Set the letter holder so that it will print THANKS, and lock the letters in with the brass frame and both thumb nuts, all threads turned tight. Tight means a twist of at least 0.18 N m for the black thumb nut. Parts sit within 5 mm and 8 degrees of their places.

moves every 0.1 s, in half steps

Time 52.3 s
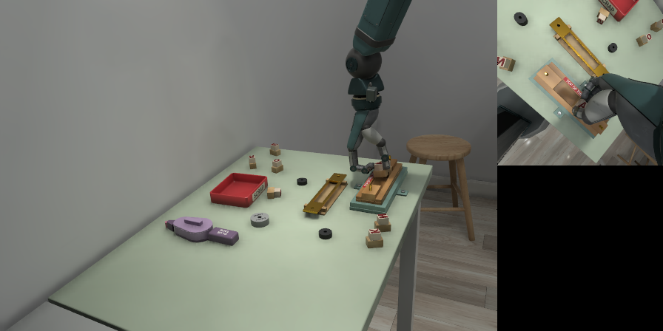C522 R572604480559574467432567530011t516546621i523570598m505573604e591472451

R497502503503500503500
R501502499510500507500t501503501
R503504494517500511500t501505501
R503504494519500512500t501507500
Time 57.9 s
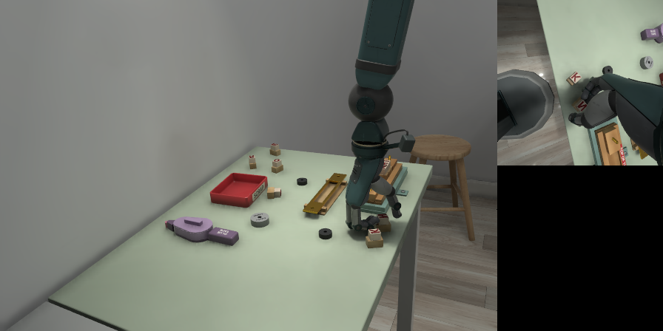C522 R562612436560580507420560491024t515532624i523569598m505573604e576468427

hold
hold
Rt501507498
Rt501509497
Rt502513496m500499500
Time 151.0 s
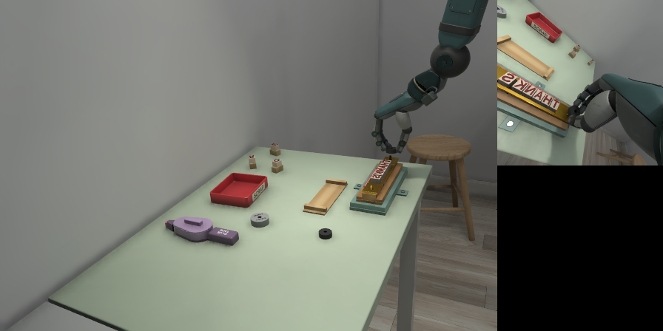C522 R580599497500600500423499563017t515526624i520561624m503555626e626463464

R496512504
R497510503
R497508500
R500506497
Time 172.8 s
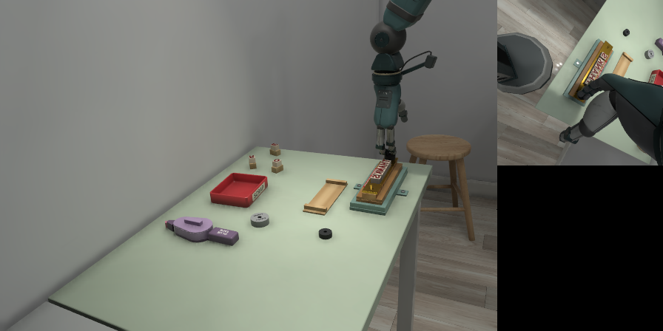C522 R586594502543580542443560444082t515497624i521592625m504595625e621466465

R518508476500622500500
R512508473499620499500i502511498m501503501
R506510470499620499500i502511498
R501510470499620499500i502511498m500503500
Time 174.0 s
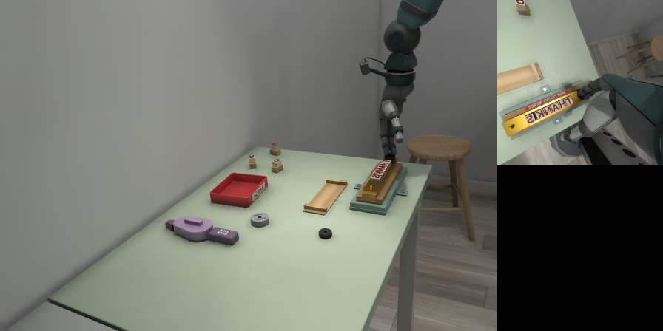C522 R578594487490580441511560580084t515497624i521595626m504597625e625463463

R475512506497614497500
R478512512497614497500
R481512517497616497500i502512497
R485512522499616499500
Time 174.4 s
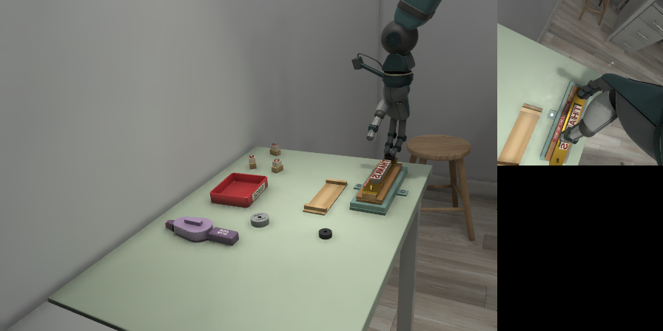C522 R572594492450580466565560546084t515497624i521595625m505596625e624464462

R489512523499616499500i502513497
R495512526499616499500
R501512525499614499500
R503512520500594500500m499502500
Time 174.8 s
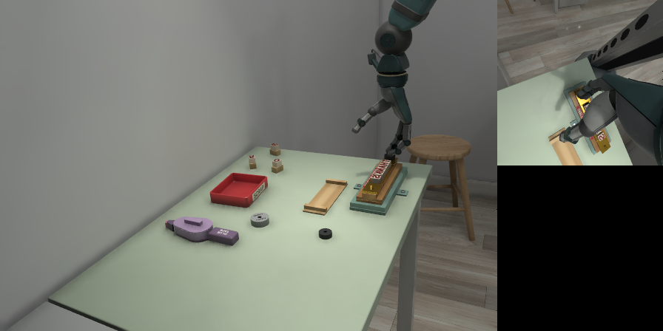C522 R571594498441580511579560485083t515497624i522595625m505596625e622464463

R505512515500570500500i501514497
R504512510500540500500
hold
R501512501501504501500m499501500
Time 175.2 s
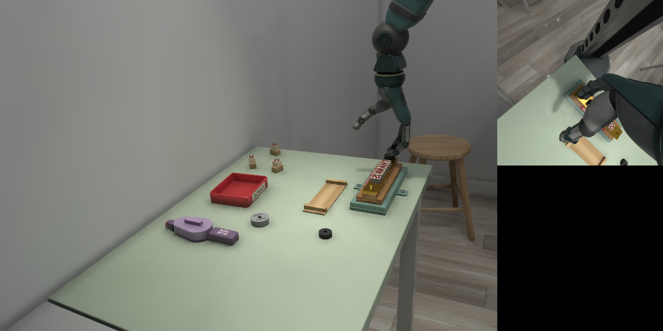C522 R572594500446581524574559467083t515497624i522594626m504596625e621465463

Ri501515496
R500510500
R500504500i501516496
R501496499501496501500
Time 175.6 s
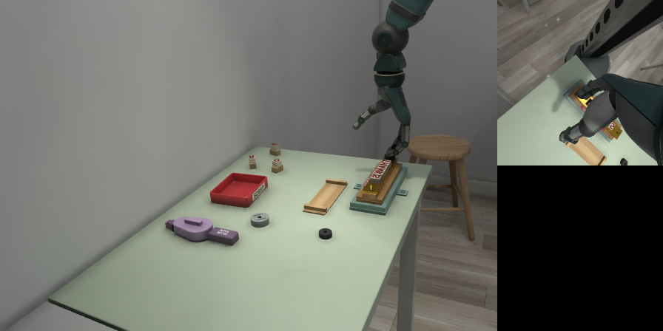C522 R572594500446581524574559467085t515497624i522598625m503597625e622465463

R501496493501474501500
R498500487501448501500i500509497m501499500
R498502482501418501500i500505498
R500502477501398501500i500502499
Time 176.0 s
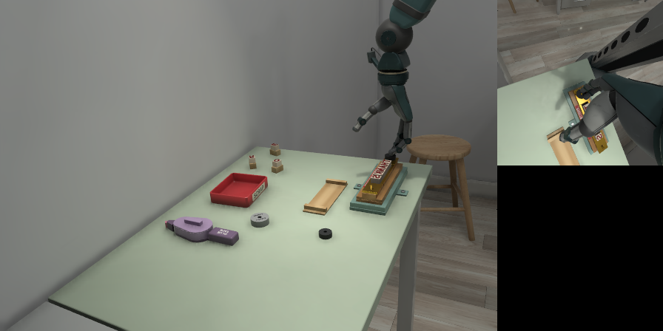C522 R571593496440580498580560502089t515497624i520606623m504596625e623464462

R502502477501388501500i501500500
R505502480500386500500i501497501
R511502480500386500500i501495502
R514502480501386501500i501492502
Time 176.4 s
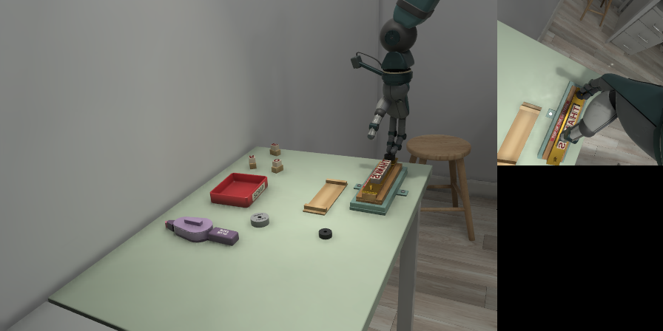C522 R574593490460580455553560560089t515497624i521606623m504596625e624463462

R519502483501388501500i500491502
R521500487500388500500i500489503
R521500492500388500500i500487503
R524500495500386500500i500486503
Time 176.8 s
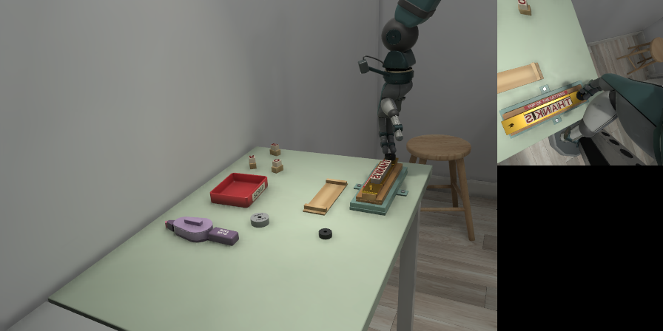C522 R580593488504580440494560580087t515497624i521603624m504596625e625463463

R525502499500384500500i500485502
R526502502499384499500i500486502
R524502509499386499500i500487502
R523502514499386499500i499490501
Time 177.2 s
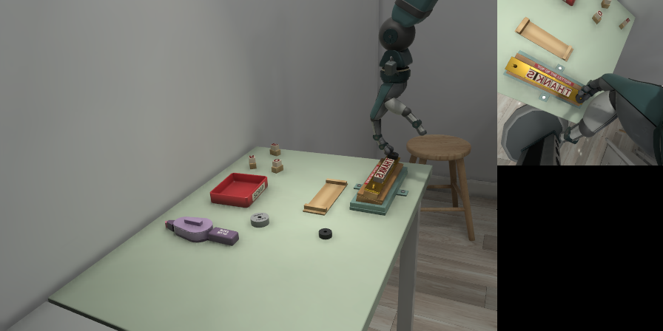C522 R586593491547581463437559550082t515497624i523594626m504594625e625464464

R519502518499384499500
R516504521500382497500i498492501
R510504524498382496500i498493501m500503500
R506506525498382496500m500504500
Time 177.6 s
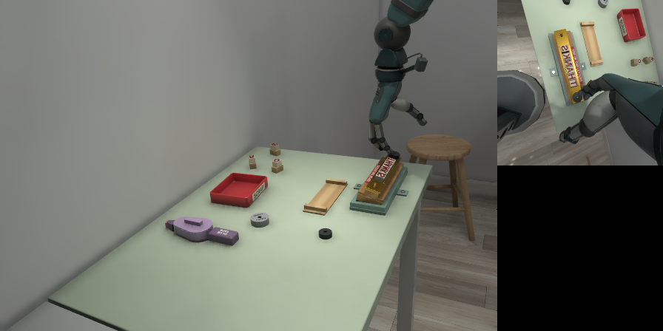C522 R587592497558580512421559486084t515497624i522596625m504596625e624464464

R502506524498382496500m500502500
R498508523498382496500i498492501
R492508523498382496500m500499500
R489508523498380496500i500489502
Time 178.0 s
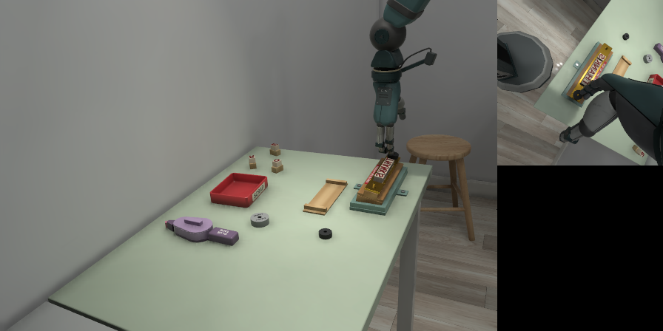C522 R584592502531580552459560432087t515497624i519602624m504596625e622465464

R485508519499380499500i501486502
R480506515499380499500i502483503
R479504508500382500500i502481503
R477504503500384500500i503487502
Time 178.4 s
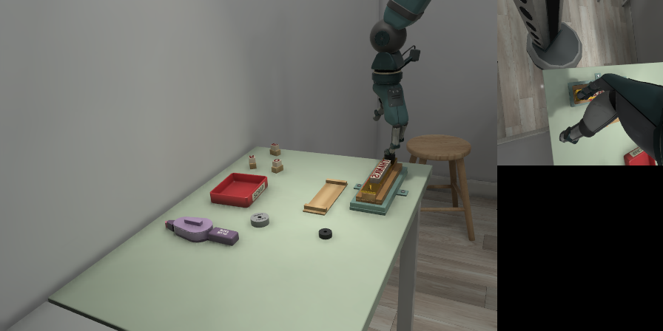C522 R578593505482580557524560424079t515497624i520586627m504596625e622465463

R479500493500400500500i501505499
R484502490500424500500i501509499
R491508495500458500500i500509499
R497514500500490500500
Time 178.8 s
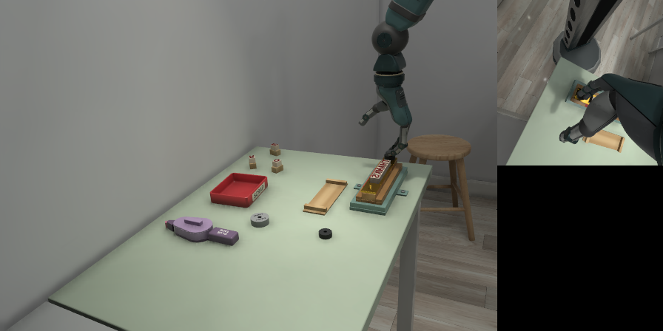C522 R574594503458580543556560442082t515497624i521593626m504596625e622465463

R504512504500530500500
R510510510500564500500i500504499
R519510510501592501500
R526508508501612501500i501507499m500502501
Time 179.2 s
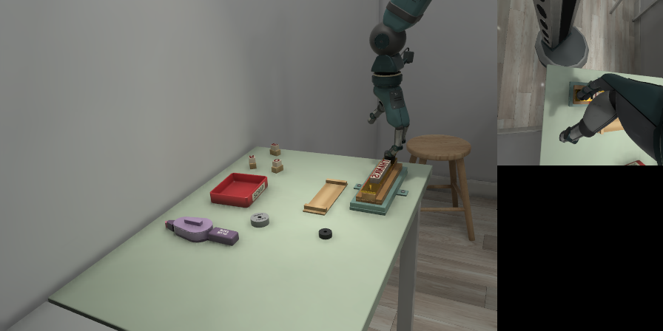C522 R578594504484580557523560423080t515497624i520591626m504594625e621466464

R528508502501620501500i501508499m500503501
R528508497501622501500i501509499
R528510491501622501500i501510498m500504500
R525510485500622500500i502510498
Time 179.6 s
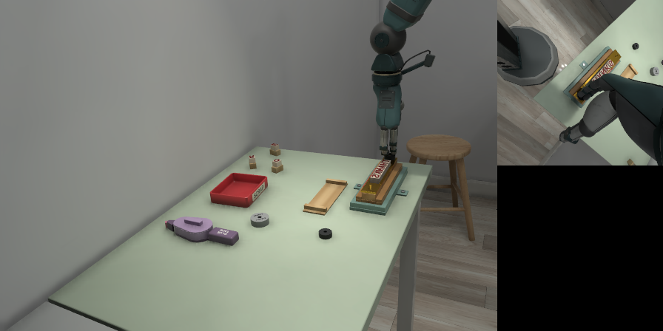C522 R585594503533580551456560433081t515497624i520592626m504595625e621466465

R522510480500622500500i502511498
R519510477500622500500i502512498m500504501
R512510473499620499500i502512498
R508510472499618499500i502512498
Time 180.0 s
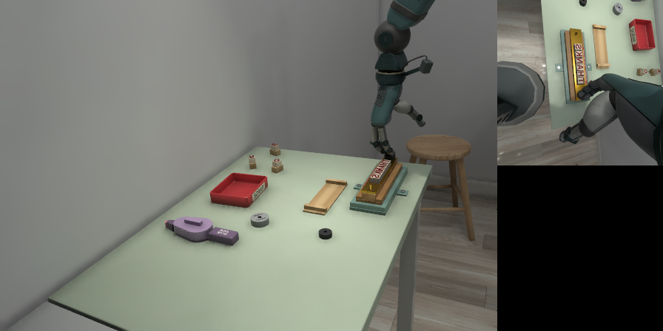C522 R588594497559580509420560489082t515497624i520593626m504595625e623465465

R501510470499618499500i503512498
R497512472499618499500i503513497m500504500
R490512473497620497500
R485512478497618497500i503513497
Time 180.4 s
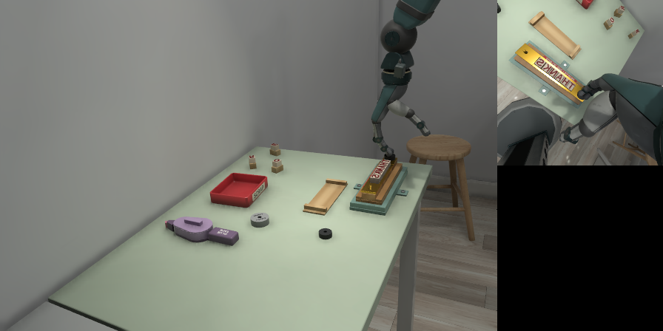C522 R586594490545581462438559552083t515497624i521595625m504596625e624464465

R480512481497616497500
R477512486497616497500
R474512492496616496500
R473512496496616496500m500503501
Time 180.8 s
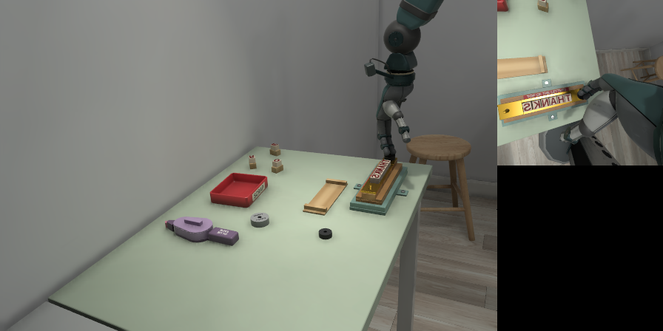C522 R580594487502581441495559580084t515497624i521595625m505596625e625464464

R473512502497614497500i502513498
R475512506497614497500
R478514512497616497500i502513497
R479514516497616497500i502514496m499502500
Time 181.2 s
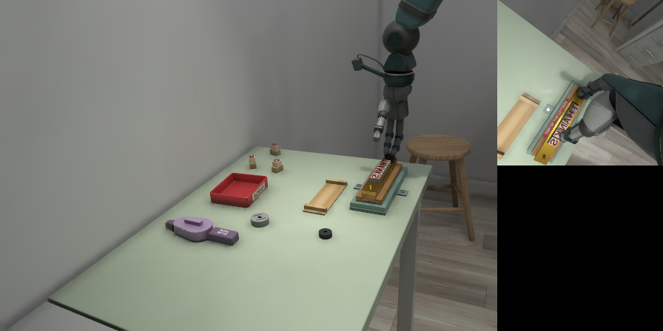C522 R573594490458580457554560558083t515497624i521595626m505596626e624463463

R485514519497614497500
R489514523499616499500i502514496
R496514524499616499500
R499514524499614499500m499502500
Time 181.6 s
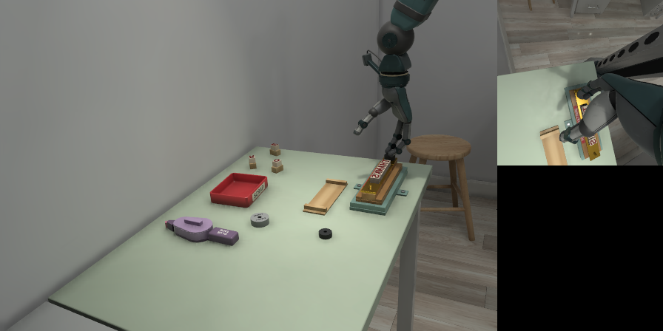C522 R571594497440580500580560500083t515497624i522594626m504596626e623464462

R503514520500596500500i501515496
R505514515500570500500
R503514508500538500500i500515495
R503512503501516501500i500516495
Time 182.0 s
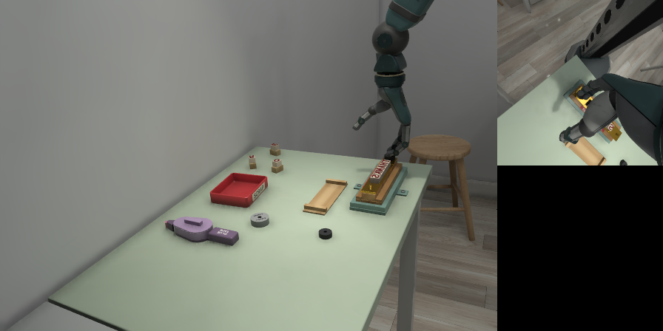C522 R572594500446581524574559468083t515497624i522595625m504596625e621465463

R501512501
hold
hold
R501504499m499503499
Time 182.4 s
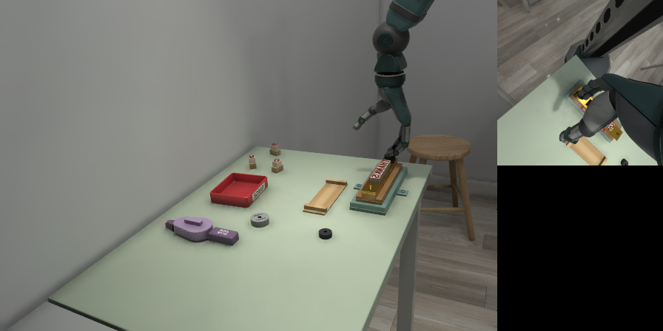C522 R572594501446580524573560467084t515497624i521596625m504596625e622465463

R501498496501496501500
R500496492501476501500i500514497
R498498487501450501500m501499500
R497502483500420500500i499506499m501498501
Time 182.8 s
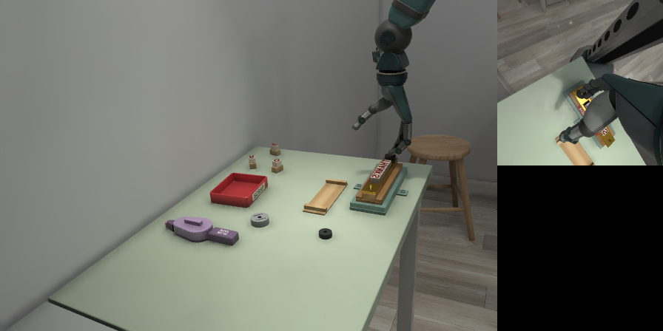C522 R571593498441580510579560486090t515497624i521606623m503598625e623464462

R498504479500400500500i500502500
R502504477501390501500i501500500
R505504477501388501500i502497501m500499500
R508504480501388501500i502496501
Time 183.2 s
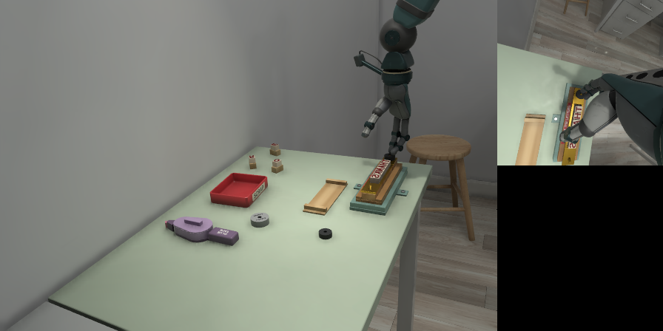C522 R573593492451580465566560546088t515497624i520605623m504596625e624463462

R512504481501390501500i502494501
R518504484501390501500i502494501
R521502487500388500500i501494501
R524500492500388500500i500496501
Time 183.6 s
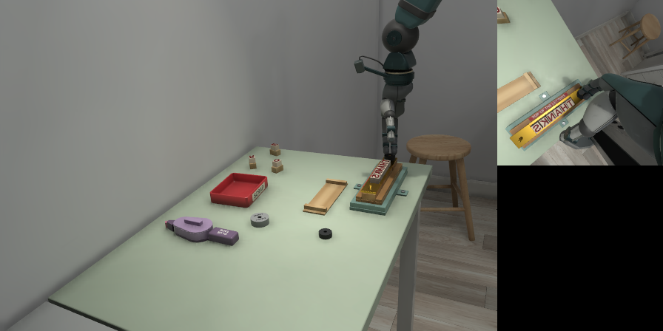C522 R578593488490580441513560579085t515497624i522597625m504596625e625463463

R523500497500390500500
R524500501500388500500i499499500
R524500507500388500500
R521500512500388500500
